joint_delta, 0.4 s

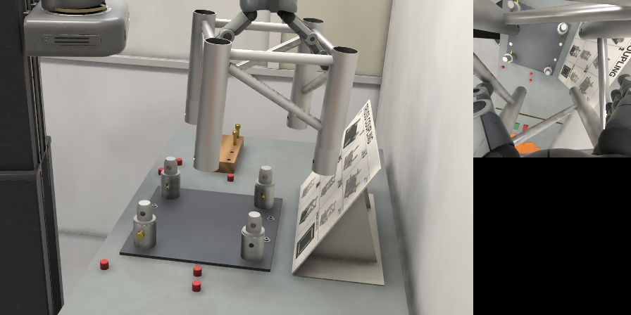R joints 48 16 25 123 -22 50 -32, 452 -183 415, 1 1 -100, 100 3 1, 152, tips 0 -116 159, 30 119 160, 0 118 160, -30 119 160. Torso joints 984. Base. Camera 238 -1446 775, 12 91 -41, 99 -11 4

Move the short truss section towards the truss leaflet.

R389486502509498502734500t500489489i500508492m500509493r500509492 B500500500
